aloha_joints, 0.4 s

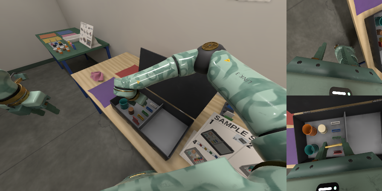R joints 99 10 -111 99 -144 111 104, 467 -77 184, 31 -36 -88, -76 -65 0, 45. L joints 111 71 -107 119 -121 94 15, 430 335 261, 17 -2 -99, -8 -100 0, 50. Torso joints 378. Base. Head -12 48. Camera 129 -16 614, 65 -14 -74, -21 -98 0
[1.934, 1.241, -1.864, 2.073, -2.118, 1.642, 0.259, 0.45, 1.723, 0.180, -1.933, 1.728, -2.519, 1.940, 1.818, 0.40, 0.378, 0.000, 0.000, 0.000, -0.209, 0.838]

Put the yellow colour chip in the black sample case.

[1.937, 1.243, -1.862, 2.074, -2.117, 1.645, 0.257, 0.45, 1.598, 0.100, -2.011, 1.588, -2.532, 1.851, 1.966, 0.35, 0.378, 0.000, 0.000, 0.000, -0.208, 0.838]
